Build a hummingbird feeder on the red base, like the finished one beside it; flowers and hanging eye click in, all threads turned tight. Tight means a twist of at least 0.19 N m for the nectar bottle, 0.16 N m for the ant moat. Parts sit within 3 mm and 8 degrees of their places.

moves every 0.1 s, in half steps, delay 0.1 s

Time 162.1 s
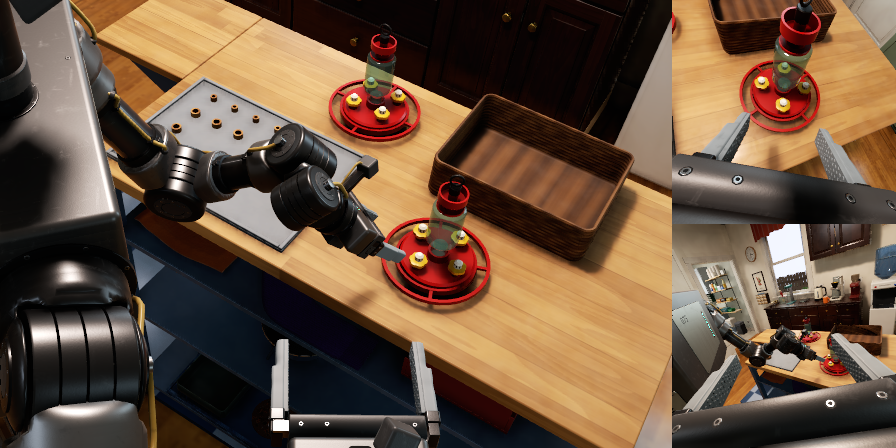C548 R518652350494507600600501506110e479692256 L540740461562571534548500412080e455730475

hold
hold
hold
hold
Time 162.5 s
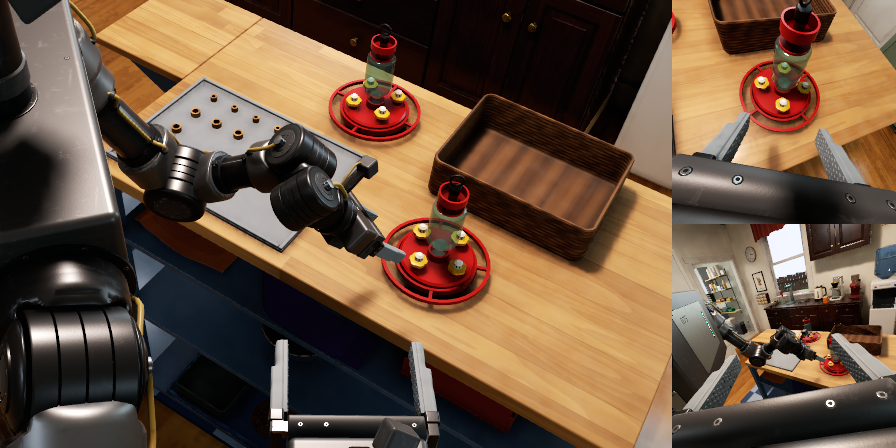C548 R518652350494507600600501506110e479692256 L540740461562571534548500412080e456730475

hold
hold
hold
hold
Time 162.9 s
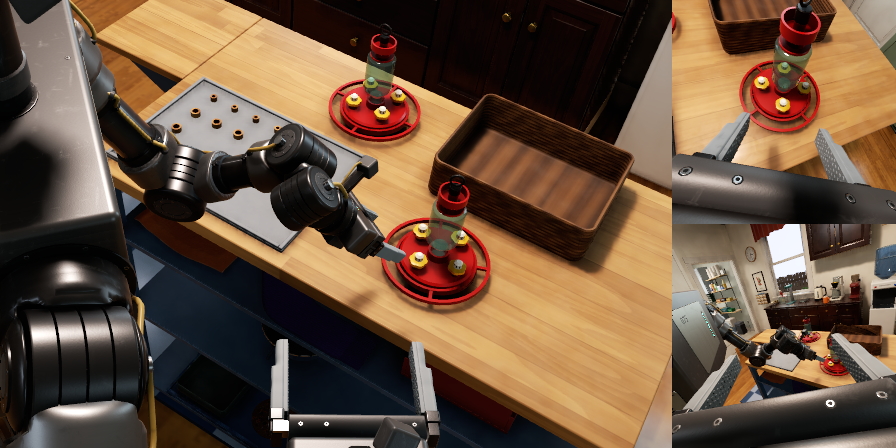C548 R518652350494507600600501506110e479692256 L540740461562571534548500412080e456730475

hold
hold
hold
hold
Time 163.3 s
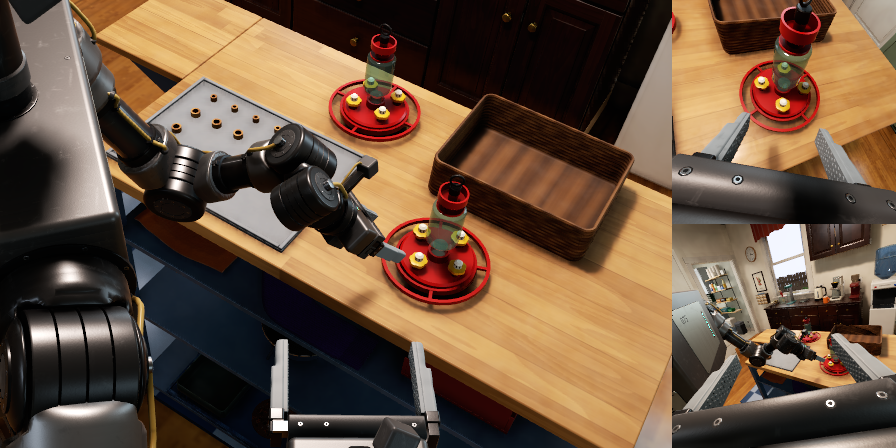C548 R518652350494507600600501506110e479692256 L540740461562571534548500412080e456730475

done
